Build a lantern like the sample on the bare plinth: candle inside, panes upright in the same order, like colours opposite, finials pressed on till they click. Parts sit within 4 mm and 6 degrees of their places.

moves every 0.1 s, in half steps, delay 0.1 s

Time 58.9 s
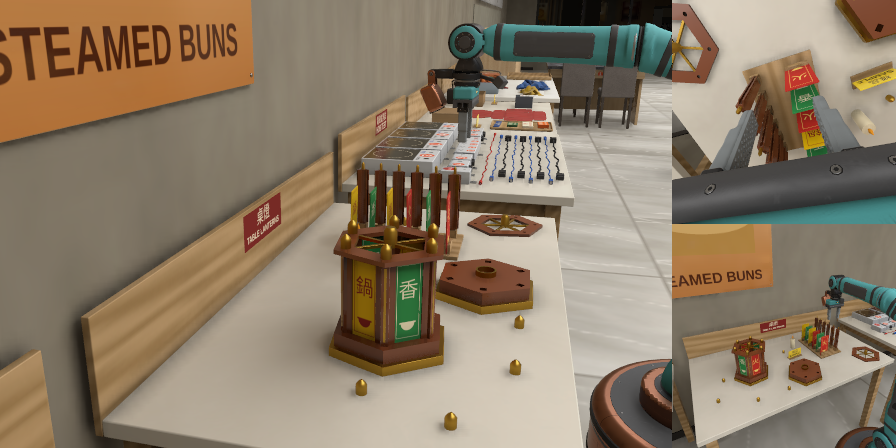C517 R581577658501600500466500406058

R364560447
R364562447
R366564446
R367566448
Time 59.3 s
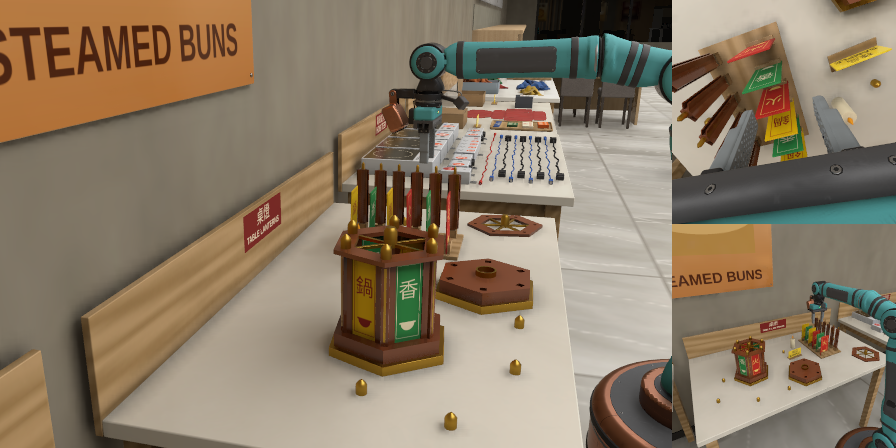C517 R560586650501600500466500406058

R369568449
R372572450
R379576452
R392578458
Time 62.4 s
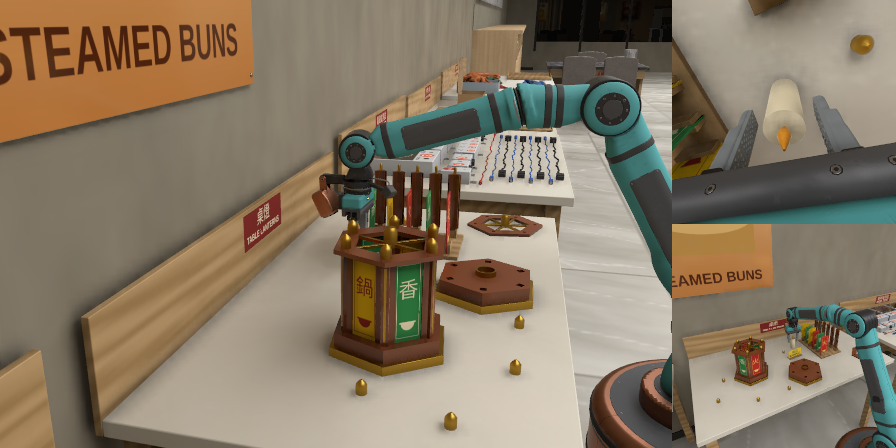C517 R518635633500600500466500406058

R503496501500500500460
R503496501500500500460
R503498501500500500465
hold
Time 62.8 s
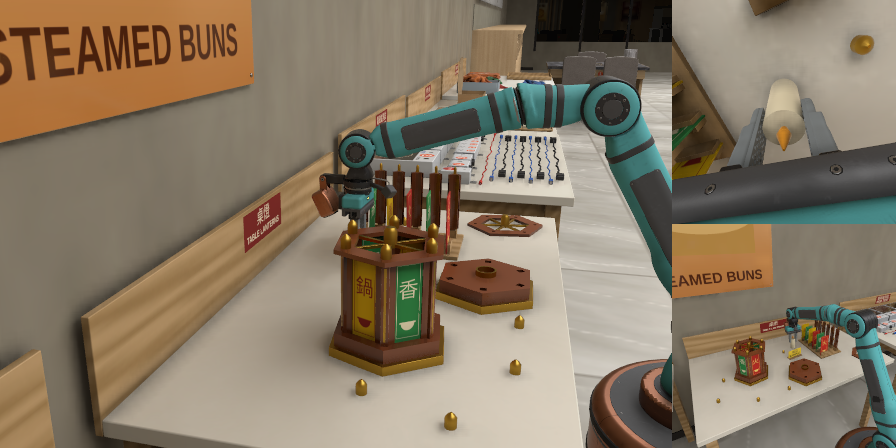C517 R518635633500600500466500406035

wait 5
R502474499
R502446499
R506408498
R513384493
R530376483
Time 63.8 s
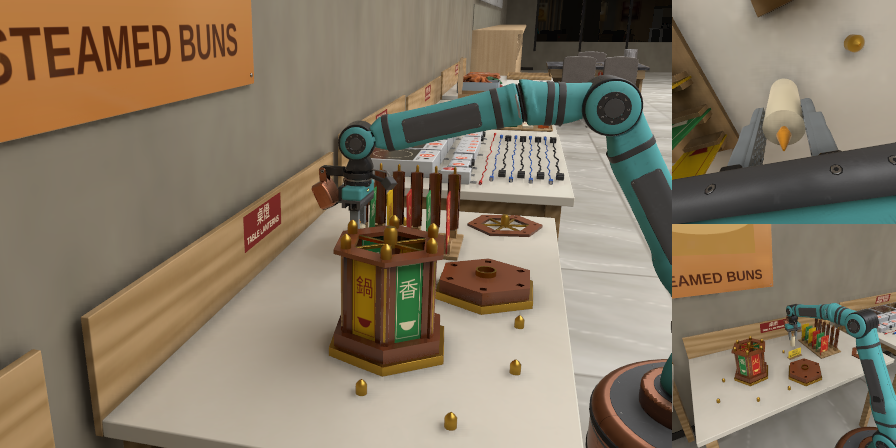C517 R518628633501600500466500406035

R551384469
R581404452
R603422438
R620448425
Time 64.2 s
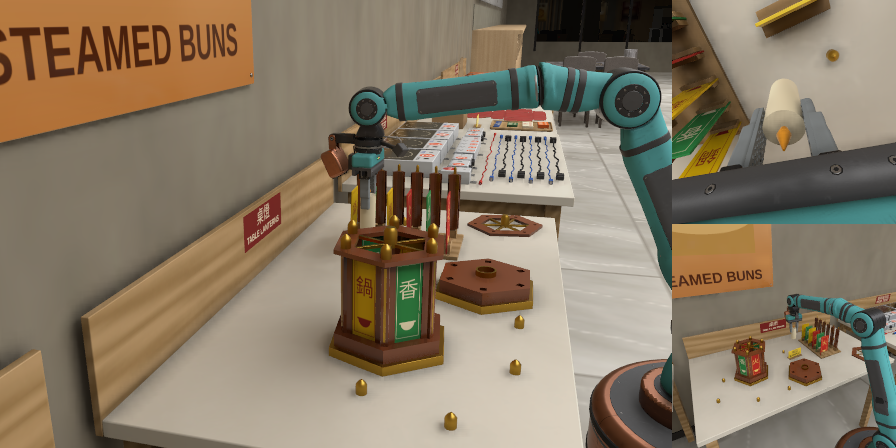C517 R525608629500600500466500406035

R628470420
R632490419
R634500418
R636506417
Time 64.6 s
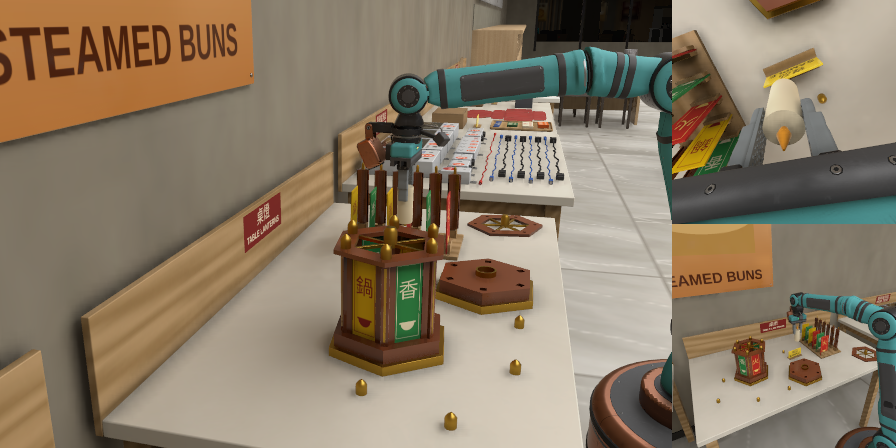C517 R547601615500600500466500406035

R634510418
R629514422
R619518428
R601522438
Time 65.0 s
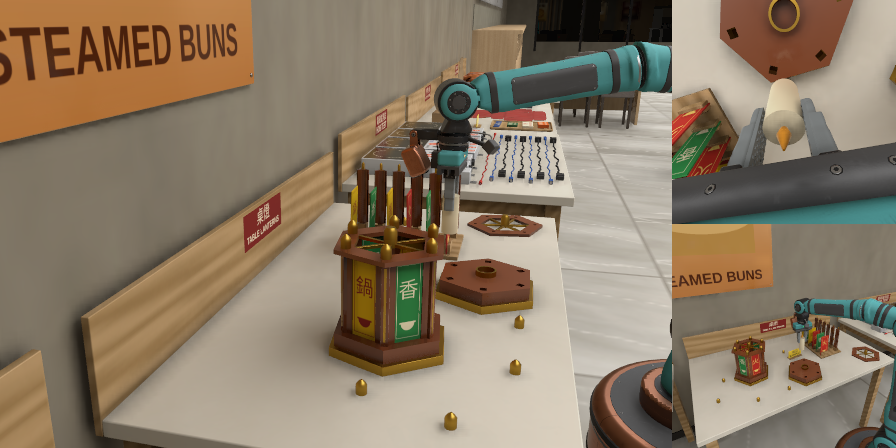C517 R570603600500600500466500406035

R582526449
R554530468
R530530483
R513522493
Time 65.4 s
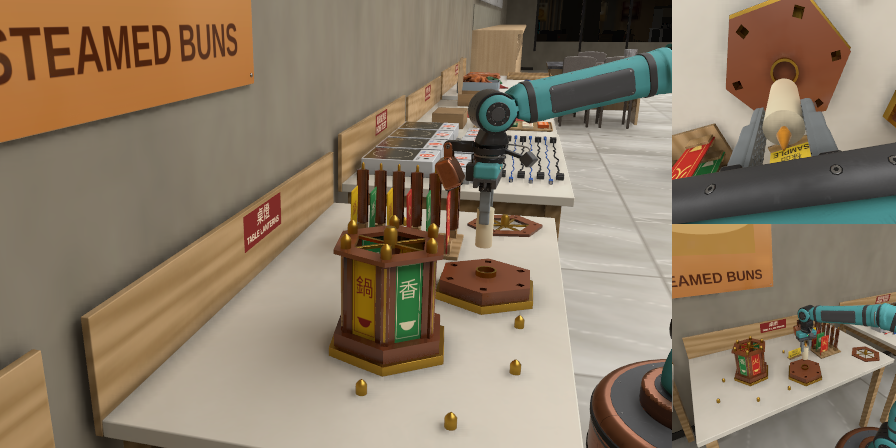C517 R584608591500600500466500406035

hold
hold
hold
R503510501
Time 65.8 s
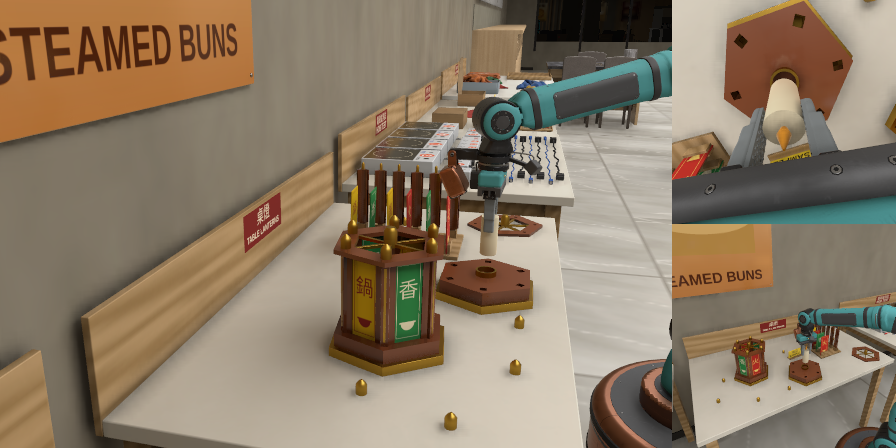C517 R586611590501600500466500406035

R503524501
R503536501
R502536499
R502532499
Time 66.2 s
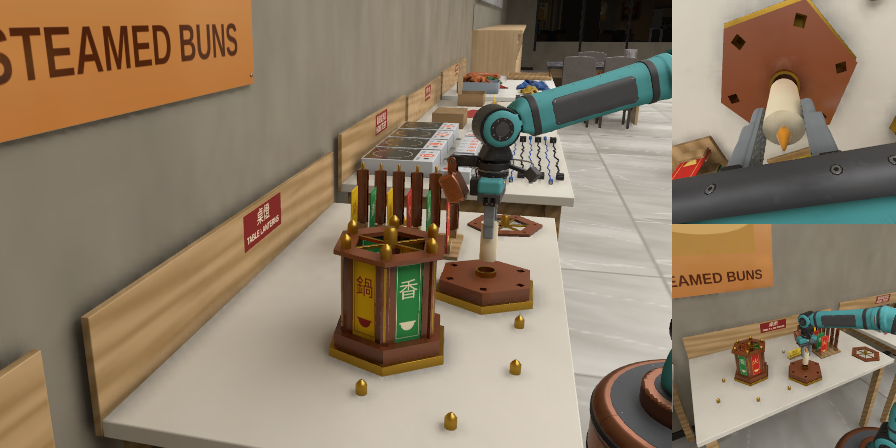C517 R586616590501600500466500406035

R502526499
R503520501
R503518501
hold
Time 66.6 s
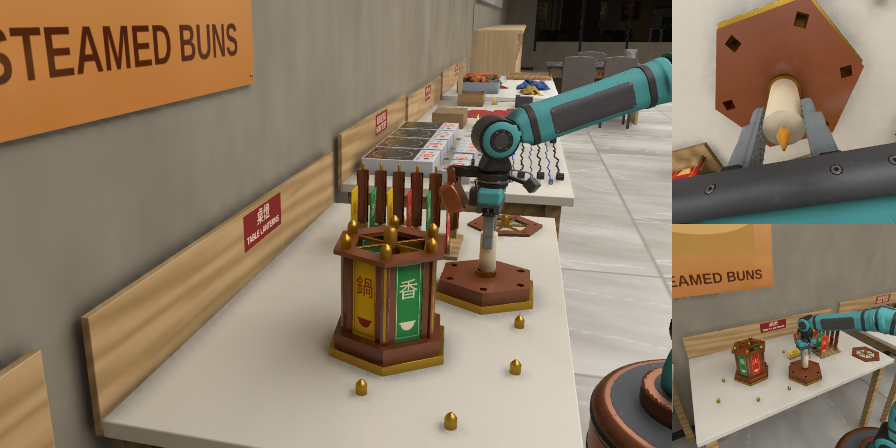C517 R586621590501600500466500406035

hold
R504500501500500500500
hold
hold
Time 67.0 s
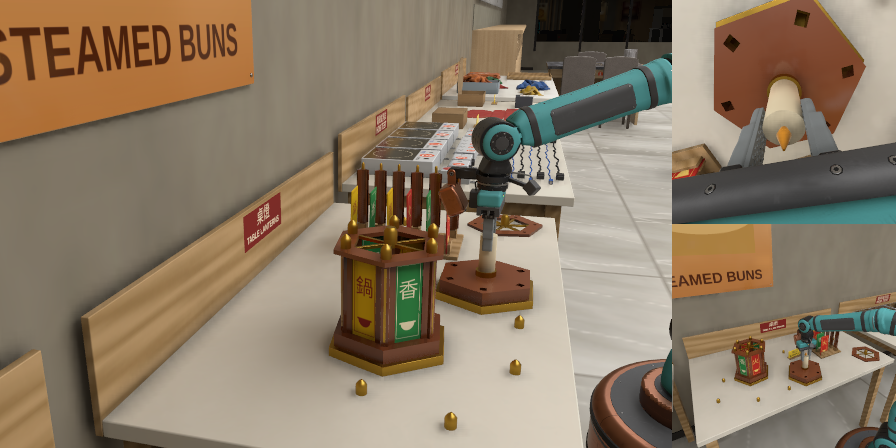C517 R586622590500600500466500406035

hold
R502504499
R502510499
R502514499
R504516501
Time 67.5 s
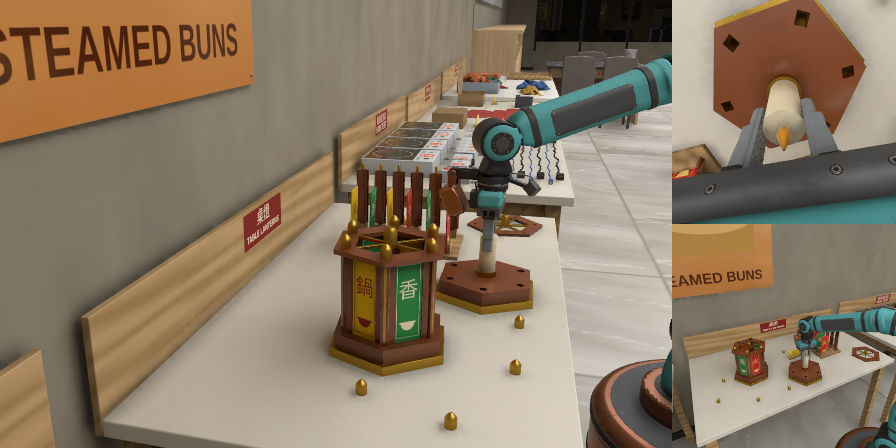C517 R586622590500600500466500406035

R504516501
hold
hold
R504504499
R504500499499500498514
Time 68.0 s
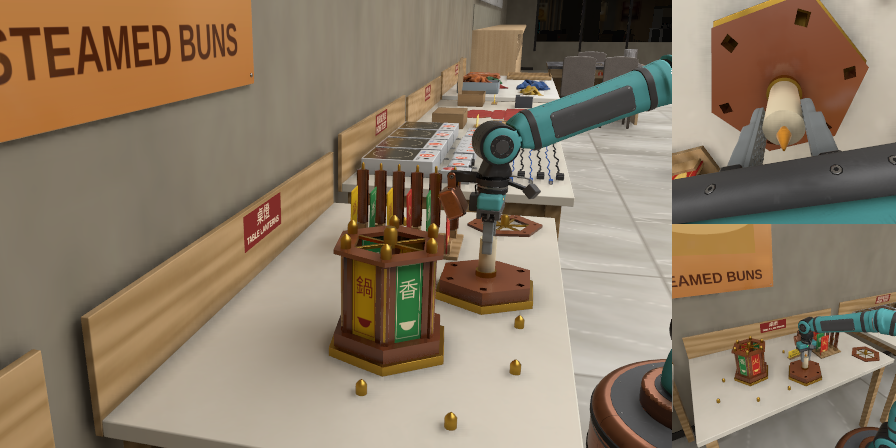C517 R586624590500600500466500406035

hold
R504498501500500500500
hold
R503490501
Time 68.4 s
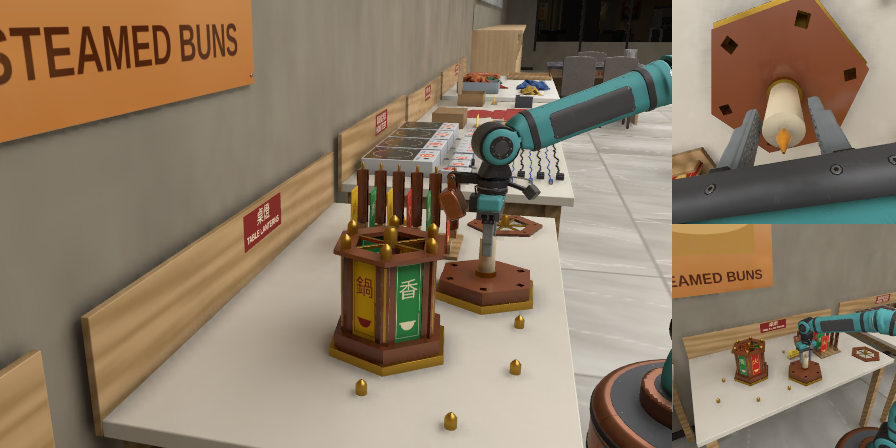C517 R587624590500600500466500406049

R502472499
R500446500
R503422501
R502410506
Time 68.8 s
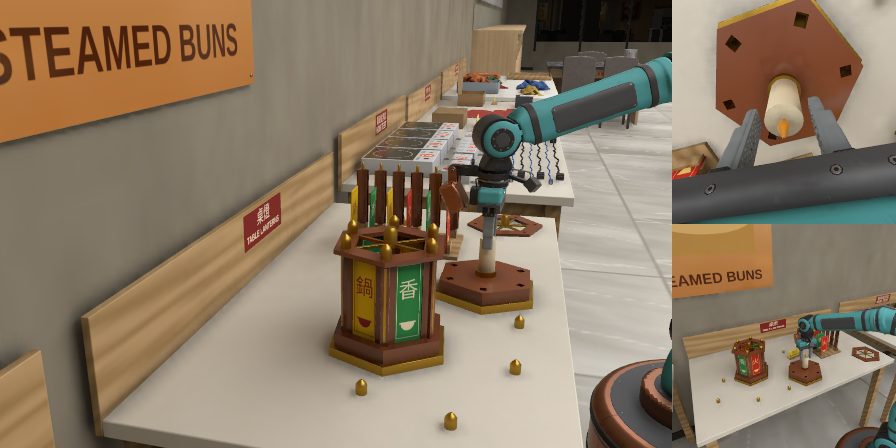C517 R586618590500600500466500406049

R501418527
R499434556500500500489
R500448594500498500500
R500454623500496500500
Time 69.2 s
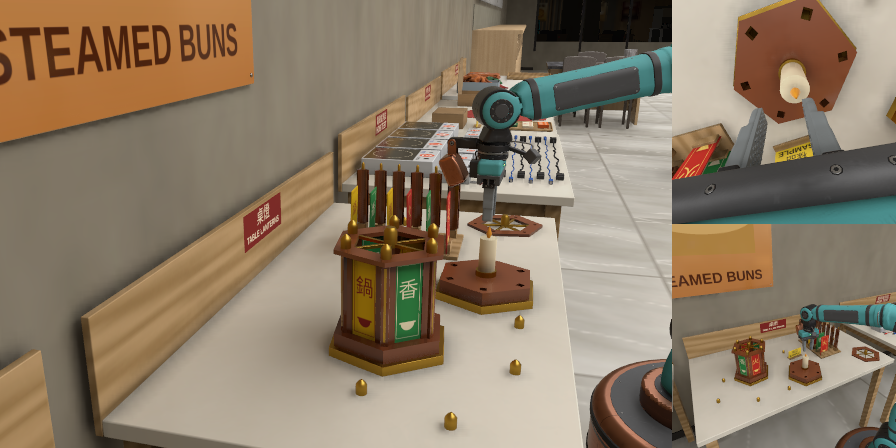C517 R586605596500600500466500406038

R500458642
R497460651500496500500
R498464655502496499500
R498466657502496499500
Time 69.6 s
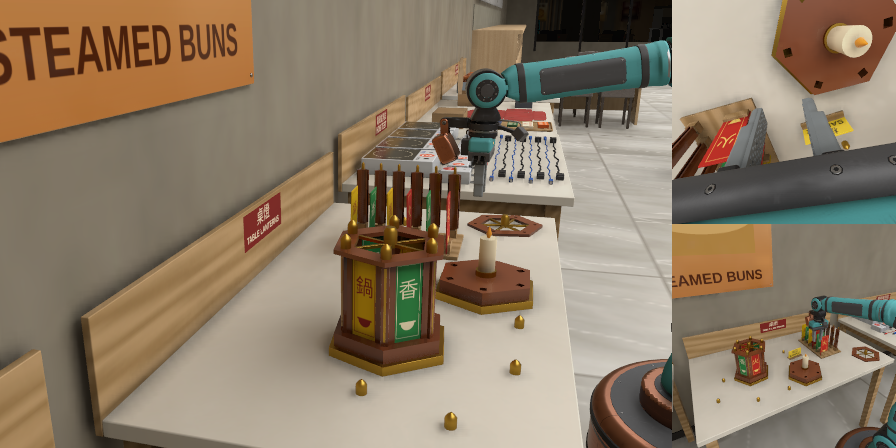C517 R586598620500600499468499405038

R497470657502496499500
R498470658502496499500
R498472658502496499500
R498474656502496499500
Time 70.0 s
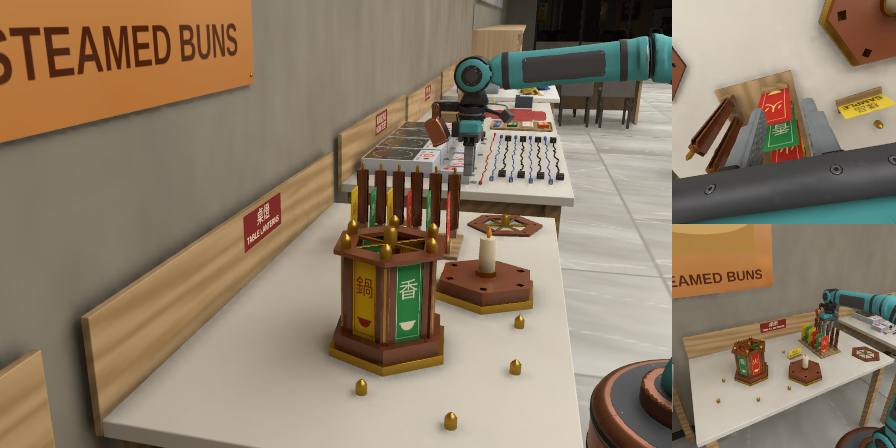C517 R585593647500600499471499404038

R498480645502496499500
R499486632
R499496611
R500506587502498501500
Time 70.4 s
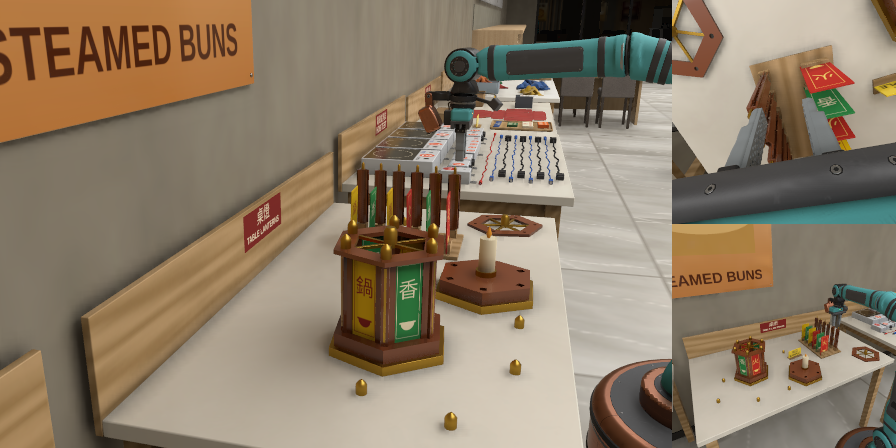C517 R584590672500600499473499404038

R499520554
R501526527
R500522508
hold
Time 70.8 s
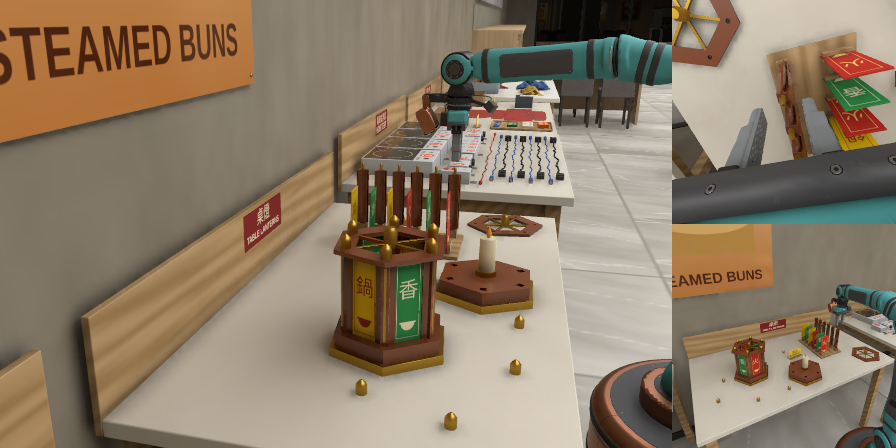C517 R584593682500600500473500404038

hold
R501498498
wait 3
R501498498
hold
hold
R499512496
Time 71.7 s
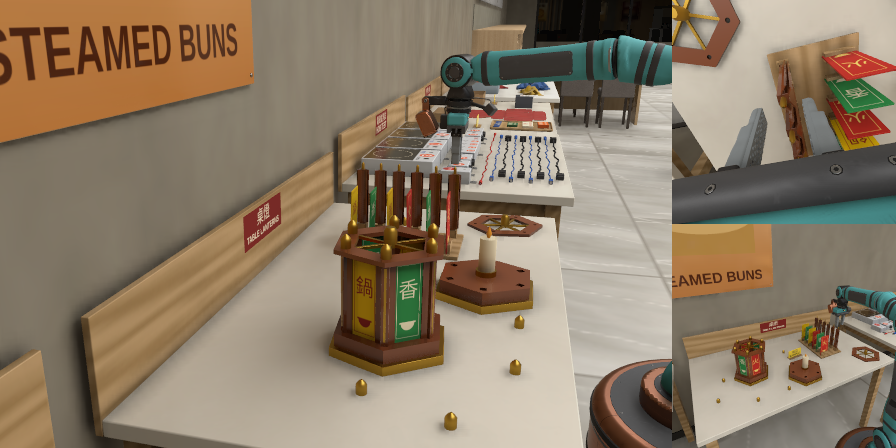C517 R584594682500600500473500404038

R499528496
R499548496
R501558496
R501558498
